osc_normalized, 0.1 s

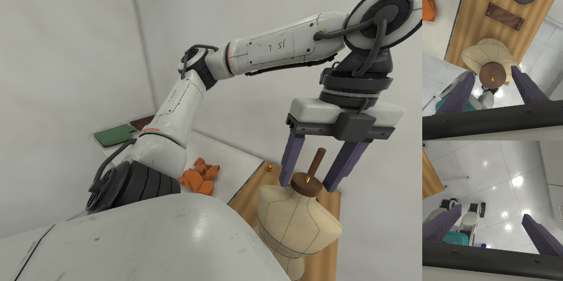R 345 -275 375, 0 0 -100, 0 -100 0, 128. L 359 215 344, 0 0 -100, 88 -48 0, 78. Base. Head 70 30. Camera 101 85 566, 29 81 -50, 94 -34 0

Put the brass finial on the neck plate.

[0.000, 0.000, 0.000, 0.000, 0.000, 0.000, -1.00, -0.007, 0.002, 0.031, 0.000, 0.000, 0.000, -0.21, 0.000, 0.000, 0.000, 0.000, 0.000]
